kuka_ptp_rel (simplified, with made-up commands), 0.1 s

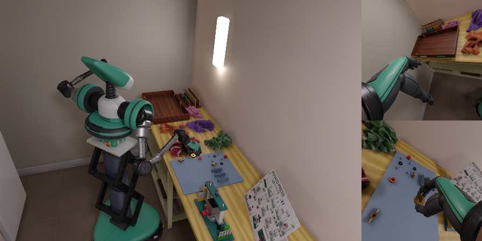R joints -32 15 31 137 4 -84 43, 264 -455 962, 0 0 -100, 56 -83 0, 26, tips 15 25 124, 24 66 126, 6 67 125, -10 43 56, -22 42 51. L joints 31 80 -1 129 78 -90 38, 394 313 1250, 0 0 -100, -100 0 0, 96, tips 15 12 123, 21 -106 124, 4 -106 125, -13 -107 122, -28 -104 102. Torso joints 388. Base. Camera -960 -1010 2044, 75 41 -52, 50 -86 4

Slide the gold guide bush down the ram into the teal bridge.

R: PTP_REL {A1 -2.13, A2 -0.63, A3 4.99, A4 0.46, A5 4.27, A6 1.05, A7 -2.60}
R: GRIP(11.4)
L: PTP_REL {A1 -0.09, A2 0.04, A3 0.13, A4 0.07, A5 0.04, A6 -0.01, A7 0.05}
